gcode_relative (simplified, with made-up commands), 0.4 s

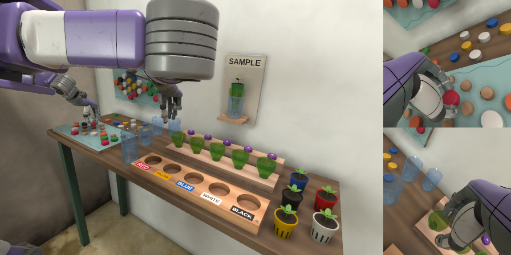R 409 -327 967, 0 -1 -100, 100 0 0, 32, tips 15 23 124, 23 71 126, 6 70 125, -10 40 66. L 489 108 855, 1 -1 -100, -99 -13 -1, 24, tips 15 -27 124, 24 -67 125, 7 -66 125, -10 -42 56. Base. Camera -195 -610 1189, 89 29 -36, 32 -95 4

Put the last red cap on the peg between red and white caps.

T1 G91 G1 X0.0 Y0.0 Z0.0 A0.0 B0.0 C0.0 S32.3
T2 G91 G1 X-49.5 Y-3.4 Z-1.7 A0.1 B0.0 C6.1 S9.5
